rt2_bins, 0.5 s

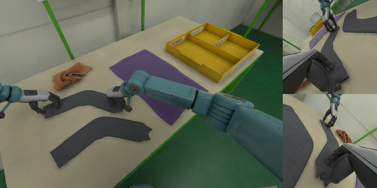R 510 81 16, 3 4 -100, 49 87 5, 30, tips 15 17 125, 21 59 126, 4 64 125. L 517 382 15, 2 -4 -100, -47 88 -4, 42, tips 15 -8 124, 21 -65 125, 4 -65 125. Base. Head -5 52. Camera 142 -7 555, 62 -5 -79, -8 -100 0

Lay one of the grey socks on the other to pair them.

0 130 131 129 131 126 128 234 127 134 128 128 120 127 128 122 128 130 124 128 122 126 128 199 128 128 128 128 133 128 128 133 128 128 128 128 128 128
